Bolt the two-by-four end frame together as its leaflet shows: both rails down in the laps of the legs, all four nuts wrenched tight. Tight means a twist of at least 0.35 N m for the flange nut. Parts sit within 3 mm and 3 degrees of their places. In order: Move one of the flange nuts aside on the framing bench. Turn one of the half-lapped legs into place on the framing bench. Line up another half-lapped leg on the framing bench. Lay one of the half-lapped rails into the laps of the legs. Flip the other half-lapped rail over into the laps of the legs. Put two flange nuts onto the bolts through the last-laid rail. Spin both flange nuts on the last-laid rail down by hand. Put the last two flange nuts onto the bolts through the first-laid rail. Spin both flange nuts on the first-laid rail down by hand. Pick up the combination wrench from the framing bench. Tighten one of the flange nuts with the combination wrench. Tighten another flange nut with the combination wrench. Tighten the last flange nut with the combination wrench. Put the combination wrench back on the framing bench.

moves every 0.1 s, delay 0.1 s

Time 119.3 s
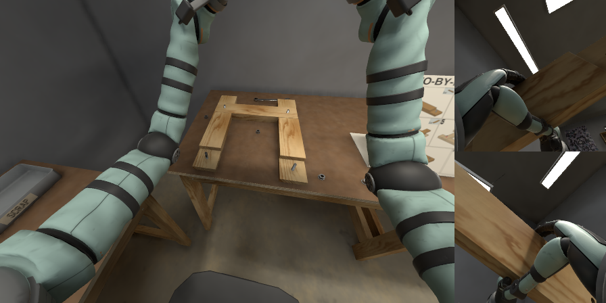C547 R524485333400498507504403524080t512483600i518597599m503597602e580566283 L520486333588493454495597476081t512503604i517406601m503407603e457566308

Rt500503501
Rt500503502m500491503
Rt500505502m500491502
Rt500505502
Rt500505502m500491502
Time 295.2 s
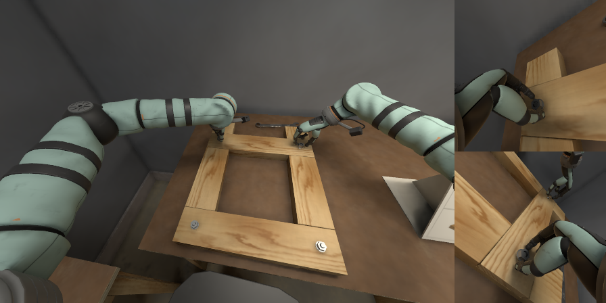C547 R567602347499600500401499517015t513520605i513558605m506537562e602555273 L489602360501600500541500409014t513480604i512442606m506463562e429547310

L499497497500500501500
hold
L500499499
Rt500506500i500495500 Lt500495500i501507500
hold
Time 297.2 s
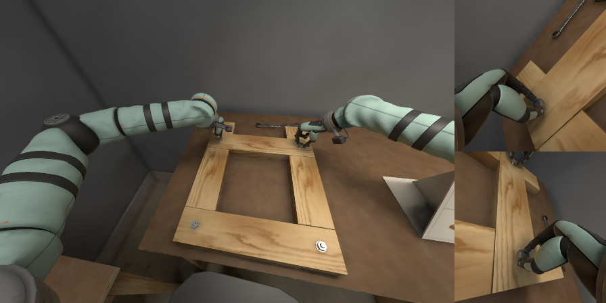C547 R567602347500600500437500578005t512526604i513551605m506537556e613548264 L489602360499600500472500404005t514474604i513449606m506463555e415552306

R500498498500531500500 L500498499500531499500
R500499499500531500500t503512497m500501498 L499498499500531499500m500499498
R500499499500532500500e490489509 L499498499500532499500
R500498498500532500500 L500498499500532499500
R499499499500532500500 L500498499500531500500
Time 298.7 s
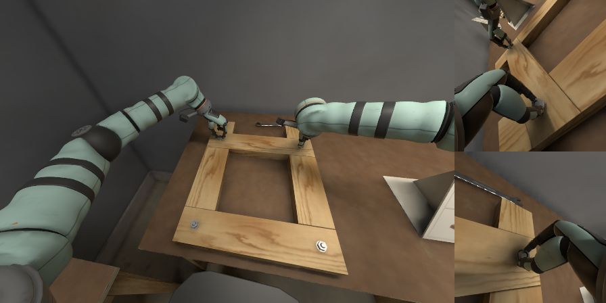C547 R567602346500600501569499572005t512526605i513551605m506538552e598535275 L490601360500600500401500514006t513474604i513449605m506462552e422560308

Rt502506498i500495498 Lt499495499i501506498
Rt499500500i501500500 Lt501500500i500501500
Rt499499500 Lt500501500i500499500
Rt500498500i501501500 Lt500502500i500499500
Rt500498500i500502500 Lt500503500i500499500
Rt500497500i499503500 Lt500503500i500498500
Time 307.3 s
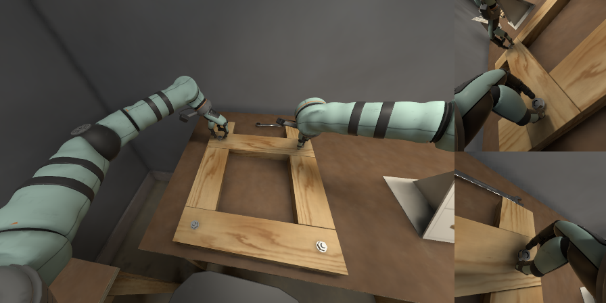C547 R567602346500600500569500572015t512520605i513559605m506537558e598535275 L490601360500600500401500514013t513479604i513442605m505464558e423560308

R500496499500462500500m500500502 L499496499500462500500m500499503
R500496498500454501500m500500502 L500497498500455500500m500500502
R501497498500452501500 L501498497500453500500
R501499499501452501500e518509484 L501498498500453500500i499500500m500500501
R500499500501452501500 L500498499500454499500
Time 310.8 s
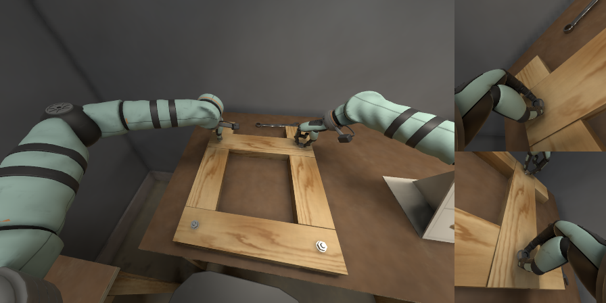C547 R567602347500600500424500565005t511526604i513551605m506537555e612552266 L489602360500600500490500401005t513474604i513449605m506463556e420546308

R500499499501532500500 L500498499500531500500
R500499498500532501500m500501498 L500498499500531499500
R500499498500532501500 L500498499500531499500m500499499
R500499499500532500500 L500498499501531500500
R500499499500532500500 L500498499501531500500
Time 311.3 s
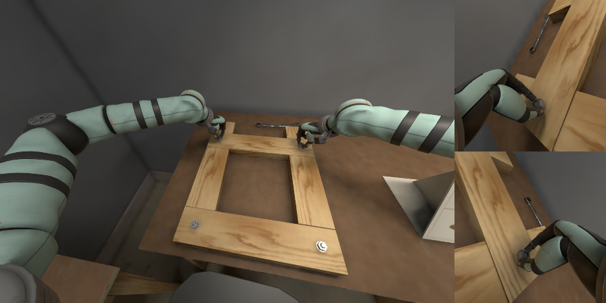C547 R567602346500600500475500597005t511526604i513551605m506538553e614542263 L490602360500600500435500424005t513474604i513449605m506463554e411550304

R500499499500532500500 L500498499500531500500
R500499499500532500500 L500498499500532500500
R500499499500532500500 L500498499501532500500
R500499499499532499500 L500499499501531500500
R500499499499532499500 L500499499500531500500
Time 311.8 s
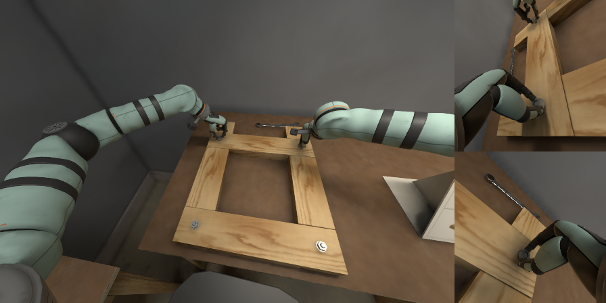C547 R567602347499600501535500594005t511526604i513551605m506538552e608539268 L490602360500600500403500474005t514474604i513449605m506462553e413556305

R500499498499532499500e474492518 L500499498500531500500
R500499498500525499500 L500498498500524500500
R499499499500512499500 L500498498500512501500
hold
hold
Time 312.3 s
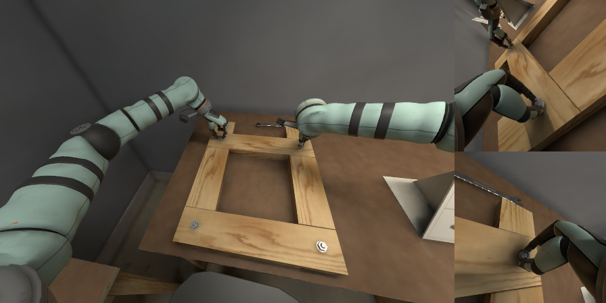C547 R567602346500600501569499572005t511526604i513551605m506538552e599535275 L490602360500600500401500514005t514474604i513449605m506462553e423559308

Rt503509498i501492498 L500498499t499492497i501509497
Rt501503499i500497499 Lt500497499i501503499
Rt500499500i500501500 Lt500501500i500499500
Rt500499500i500501500 Lt500501500i500499500
Rt500498500i500502500 Lt500502500i500498500
Rt500498500i500502500 Lt500502500i500498500
Rt500495500i500504500 Lt500505500i500494500m500500501
Ri500504500 Lt500503500i500495500m500499503
Rt500498500 Lt499502500m500502506
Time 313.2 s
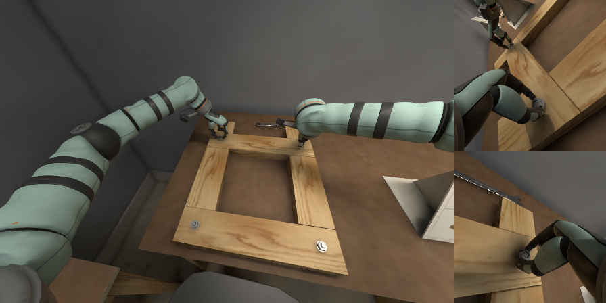C547 R567602346500600500569500572011t511523604i513555605m506538552e598535275 L490602360500600500401500514011t514478604i513445606m506462553e423559308

Rt501499500m500499504 Lm500501506
R500498499500497500500m500499505 L500498498500496500500m500501505
R500497499500480500500t502500500m500500505 L500497499500480500500m500500503
R500496499500462500500m499500505 L500496499500462500500e474489492
R501497498500454501500m499500505 L500497498501455500500m500500501
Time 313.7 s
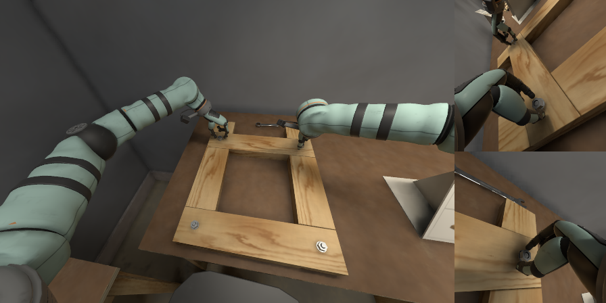C547 R567602346500600500559500581014t512520604i513558605m506537557e601536273 L490602360499600500400499500014t513480604i513441606m506464561e420558307

R501498498500452501500m500499503 L500497498501454500500
R501499499500451500500m500500502 L500498498500453499500
R501499500501451501500 L500499498500453499500
R500498500501452501500m500500501 L500499499500454499500
R500498500501452501500 L500499499500453500500
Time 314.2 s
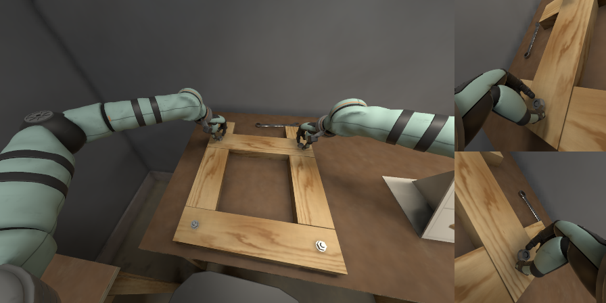C547 R567602347501600499473501596014t513520604i513558605m505537562e613542264 L489601360499600500437499422014t513480604i513441606m506464562e411548305

R500498499500452501500 L500499499500453500500
R500499499500452501500 L500498499500453500500
R499500499500452501500 L499499498500452501500
R498501498500455501500 L499501498500456501500e541489509
R498500498500472500500 L500500499500473501500
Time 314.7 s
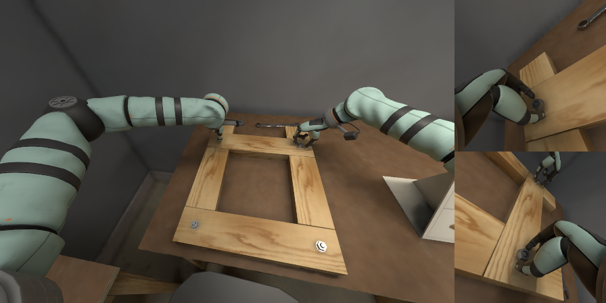C547 R567602347500600500407500537014t513520604i513558605m505537562e607554270 L489602360501600500522500402014t513480604i513441606m506464562e425543309

hold
hold
R499498498500500500500 L499498497500500501500
hold
hold
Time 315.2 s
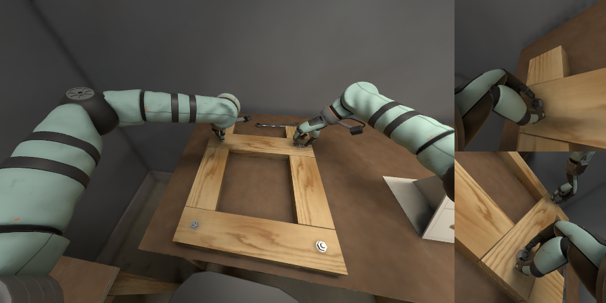C547 R566602347499600500401499513014t513520604i513558605m505537562e601556274 L489602360500600501544500410014t513480604i513441606m506464562e432540310

hold
hold
hold
R499497497
hold
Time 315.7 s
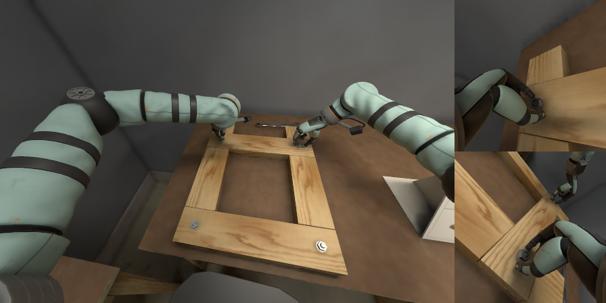C547 R566603347499600500401499513014t513520604i513558605m505537562e601556274 L489602360500600500544500410014t513480604i513441606m506464562e432540310

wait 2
Rt500504500i500495500 Lt500495500i500506500
hold
Rt500504500i500495500 Lt500495500i500506500
Rt500504500i500495500 Lt500496500i500506500
Ri500495500 Lt500496500i501506500
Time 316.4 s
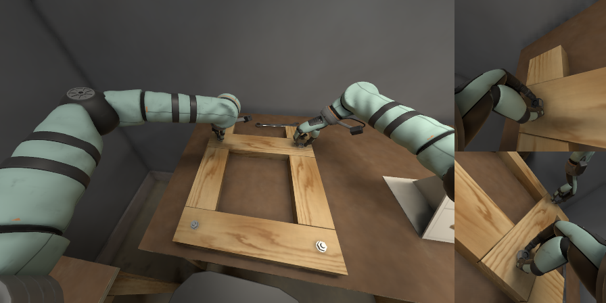C547 R566602346499600500401499513009t513524604i513554605m505537562e601556274 L489602360500600500544500410008t513476604i513446606m506464562e432540310

Rt500499500i500498500 Lt500499500i500504499
Rt500504499i501495498 Lt500494498i501508497m500500499
Rt501509498i502492497m500500498 Lt501490496i502511495m500500497
Rt501512497i502489496m500500497 Lt501489496i502512495
Lt501488496i502512496m500500497
R500499498500507500500m500500497 L500498499500507500500m500500497
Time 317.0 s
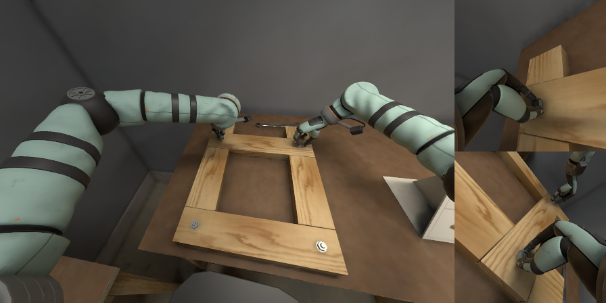C547 R566602346499600500401499513006t513525604i514550605m505537561e601556274 L489602360500600500544500410005t513474604i513449605m506463560e432540310

R500499499500521500500t501511497 L500498499500520500500
R500498499500529500500i501489497m500500497e520493485 L500498499500529500500m500500497
R500498498500532500500 L500498499500531500500
R500499499500532500500 L500498499500531499500
R500499499501532500500i502489496m500500498 L500498499500532499500t500489497m500500498
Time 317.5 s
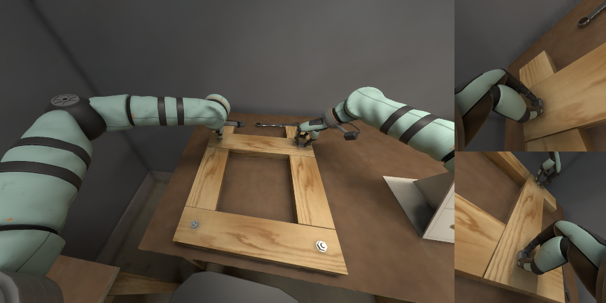C547 R567602346500600500413500550005t512526604i513550605m505537557e610552267 L489602360499600500508500400005t513473604i513449605m506463555e423543308

R500499498501532500500 L500498499500532499500
R501499498500532500500 L500498499500532500500
R501499499500532501500m500500498 L500498499501531500500m500499499
R500499498500532500500 L500497499501531499500
R500499498500532500500 L500498499500531500500
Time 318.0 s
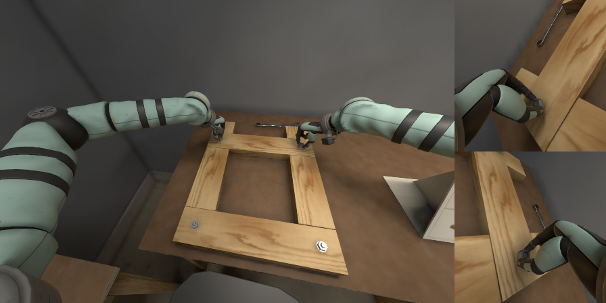C547 R567602346500600500453500588005t512526604i513550605m506537555e614543263 L490602360499600500454499411005t513474604i513449605m506463554e413547305

R500499498500532500500 L500498499500531500500
R500499498500532500500e487491511 L500497499500532500500
R500499498500532500500 L500498499500532500500
R500499498500532499500t504511497m500501499 L501498499501532500500
R500499498500532499500 L501498499501532500500
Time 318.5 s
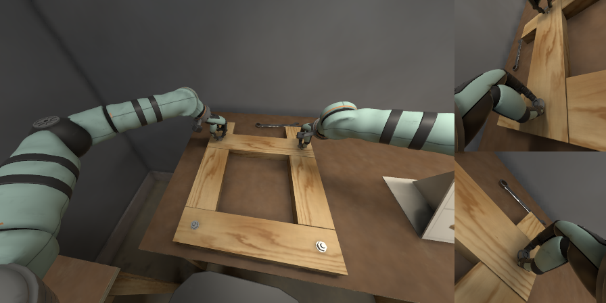C547 R567603346499600500518500598005t512526604i513551605m506537553e609537267 L490602360500600500409500458005t514474604i513449605m506462553e412553305

R500499498499532500500 L500498498500531500500
R500499498499533500500 L500498498500532501500
R499499498500525499500 L500498498500525501500
R499499498500511499500 L500498498500512500500
hold
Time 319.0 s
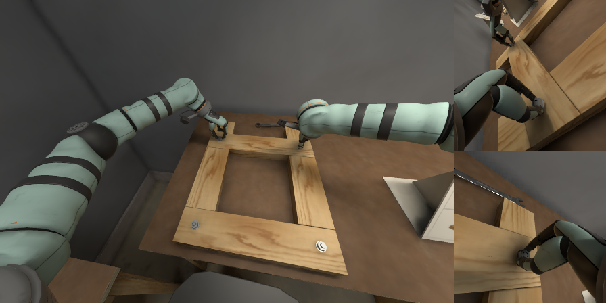C547 R567603346499600501569500573005t514526604i513551605m506538552e599535275 L490602360500600500401500513005t514474604i513449605m506462553e422558308

R499499498499501500500 L500498498500500501500
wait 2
Rt501505498i501494498 L500498499t499494498i501506498
Rt500499500i500499500 Lt501500500i500501500
Ri500501500 Lt500501500i500499500
R500499499t500498500i500501500 Lt500501500i500498500
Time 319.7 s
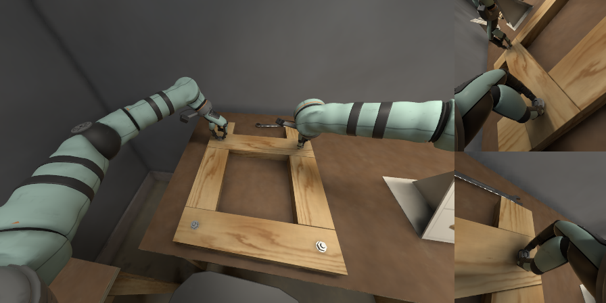C547 R567603346500600500571500571006t513526604i513552606m506538552e598534275 L490602360500600500401500516006t514475604i513449606m506462553e423558308

Rt500498500i500502500 Lt500502500i500498500
Rt500497500i500502500 Lt500503500i500497500
Rt500496500i500506499m500499504 Lt499505500i500495500m500501503
Rm500498506 Lt499503500m500501506
Ri500503500m500498506 Lm500501506
Rm500500505 Lt499500500m499500505
R500497499500489500500m500501504 L500498498500489500500m499500504
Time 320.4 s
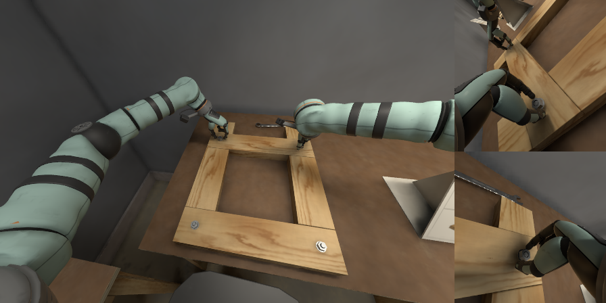C547 R567603346500600500571500571014t513521604i513559605m506536558e598535275 L490602360500600500401500516014t514480605i513442606m506464558e423558308

R500497499500469500500e520503487 L500497499500470500500m500500502
R500497498500456500500 L500496499500457500500m500500502
R500496498501452500500m500500501 L500496498500453500500
R501497499501452501500 L500497498500453500500
R501499500500452501500 L500498498500453500500
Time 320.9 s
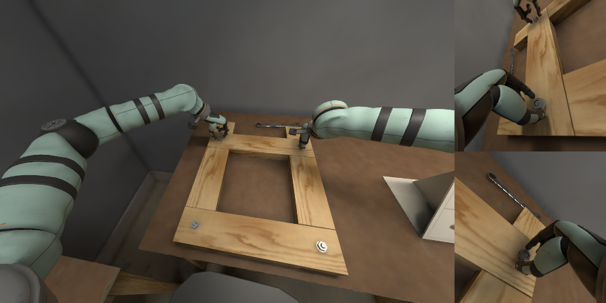C547 R567602346501600500520500598015t513520604i513559605m506537562e608537268 L490602360499600499409499459014t513480605i513442606m505464562e413553305

R501499500500451501500 L500499499500453499500
R501498500501452501500 L500499499501453499500
R500498500501452501500 L500498499500453500500e523488509
R499499499500452501500 L500498499500452501500
R499499499500452501500 L499499499500452501500
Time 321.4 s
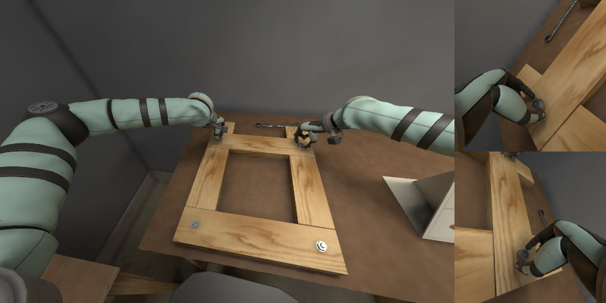C547 R567602347501600500434501575015t513520604i513559605m506537562e613546264 L489601360501600499476500403014t513480605i513442606m505464562e416543306

R499500499500451501500 L499500499500452501500
R498500498500463501500 L499500498500463501500
R498499498500482500500 L500499498500483502500
hold
hold
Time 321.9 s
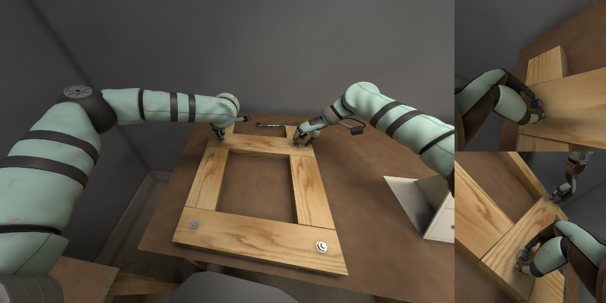C547 R566602346499600500401499513015t513520604i513559605m506537562e602555273 L489602359500600500544500410014t513480605i513442606m505464562e432539310

L499498498500500500500
Rt500504500i500495500 Lt500495500i500506500
hold
Rt500504500i500495500 Lt500495500i500506500
Rt500504500i500495500 Lt499495500i500507500
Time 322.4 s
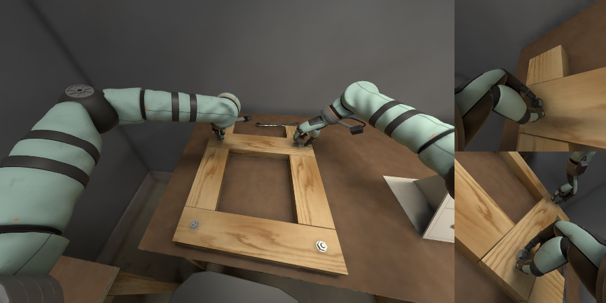C547 R566602346500600500401500513010t513523604i513555605m506537562e601555274 L489602360500600500544500410009t513477605i513446606m505464562e432539310

Ri500495500 Li500507500
Rt499499500 Lt500497499i501505498
R499499498t500503499i501496498 Lt501493497i502509496m500500498
Rt500508498i501492497m500500498 Lt501488496i502513495m500500497
Rt501512496i502490496m500500497 Li502512496
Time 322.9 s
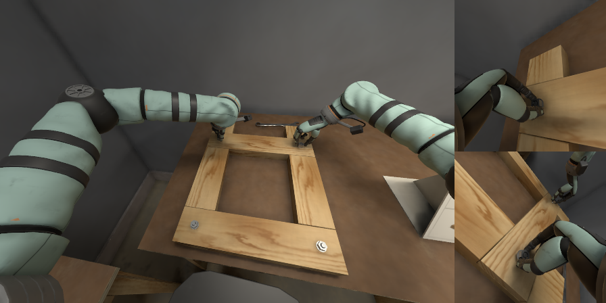C547 R566602346500600500401500513007t513524605i513551606m506537562e602555274 L489602360500600500544500410006t513474605i513449606m505464562e432539310

Li502512496m500500497
R500498498500507500500t501511497i502490497m500500497 L500498499500507500500
R500498499500520500500i501490497 L500498499500520500500m500500497
R500498498500529500500m500500497 L499498498500529500500
R500499498500531500500 L499498499500531499500e477507495
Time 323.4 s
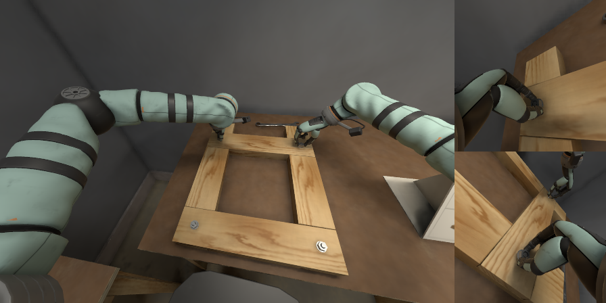C547 R566602346500600500404500527005t513526604i514550605m506537558e605555271 L489602359499600500531500405005t513474604i513449606m505463558e429540309

R500499499501531500500 L500498499500531499500m500500497
R500499499501531500500t503511497m500500498 L500498499501531499500
R500499499500531501500 L500498499501531499500
R500499499500531501500 L500498499500532500500
R500499498500530500500m500501498 L500498499500531500500m500499499
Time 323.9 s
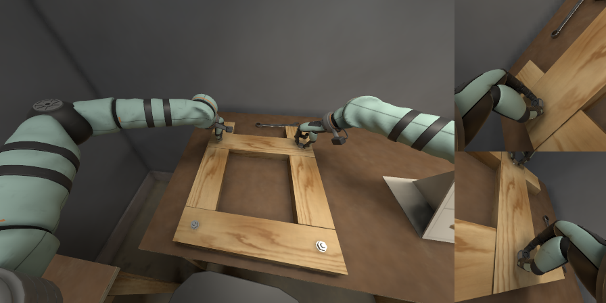C547 R567603347500600500436500577005t512526604i513550605m506537555e614548264 L489602360500600500472500404005t513474604i513449606m505463554e416544306

R500499498500530500500 L500498499500531499500
R500499498500531500500 L500498499500531499500
R500499498500532500500 L500498499500531500500
R500499498500532500500 L500498499500531500500
R500499498500531500500 L500498499501531500500
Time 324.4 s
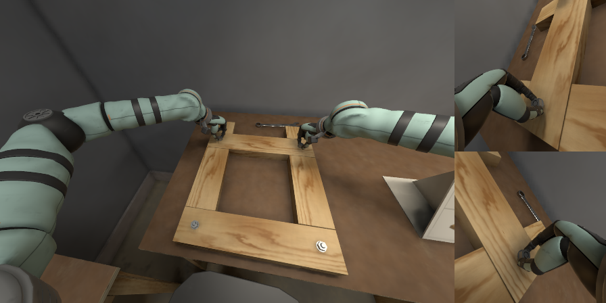C547 R567603346499600500490500599005t512526604i513551605m506538553e612540264 L490602360499600500423499437005t513474604i513449606m505462553e411548304

R500499498499531499500e483494515 L500498499501532500500
R500499498499531499500 L500498499500532500500
R500499498500531500500 L500498499500531500500
R500499498500532500500 L500498498500531500500
R500499498499525499500 L500499498500525500500
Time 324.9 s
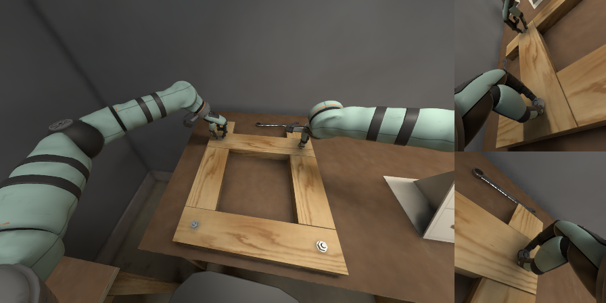C547 R567602346499600501547500588005t513526604i513551605m506538553e605536271 L490602360500600500400500491005t514474604i514449606m505462553e417556306

hold
L500498498501503501500
hold
hold
R499499499500501500500t501505499i501494499 Lt500494498i501506498
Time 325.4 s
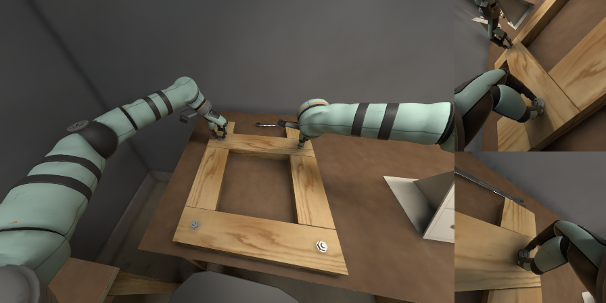C547 R567602346500600500565500576005t513526604i513551605m506538553e600535274 L490602359500600500401500514005t514474604i514449606m505462553e422557308

Rt499500500i500500501 Lt501500500i500501500
R500499498t500499500i500501500 Lt500501500i500499500
Rt501498500i500501499 L500498499t500502500i500499500
Rt501498500i500502499 Lt500502500i500498500
Rt501497500i500503500 Lt500503500i500498500
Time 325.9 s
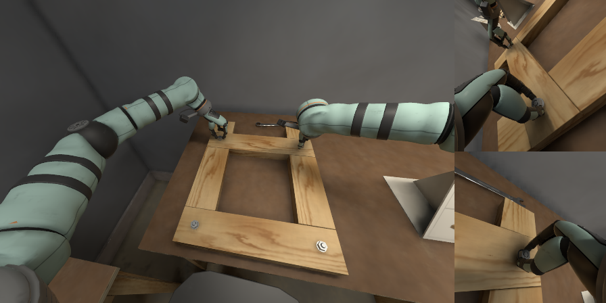C547 R567602346500600500566500575008t513525604i513553606m506538553e599535274 L490602360500600500401500514008t514476605i513447606m505462553e422557308

Rt500496500i500506500m500499503 Lt499504500i499494500m500500502
Rm500499506 Lt499503500m500502504
Ri500503500m500498506 Li500497499m500501506
R500498499m499500505 Lm500500503
Ri500499500m499500504 Lt499500500m500500502
